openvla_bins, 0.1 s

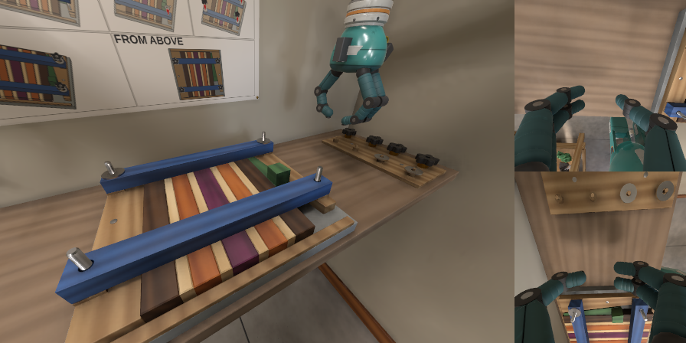R 164 -103 350, -1 83 55, 47 49 -73, 35, tips 0 -27 130, 12 25 131, -12 25 131. L -351 42 80, 0 83 56, 89 -26 38, 44, tips 0 31 145, 12 -30 147, -12 -30 146. Base. Head -22 33. Camera 210, 0 -84 -55

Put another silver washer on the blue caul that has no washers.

145 132 131 128 128 128 70 128 128 128 128 128 128 128 128 128 128 128 128 128 128 128 89 128 128 128 128 128 128 128 128 128 128 128 128 128 128
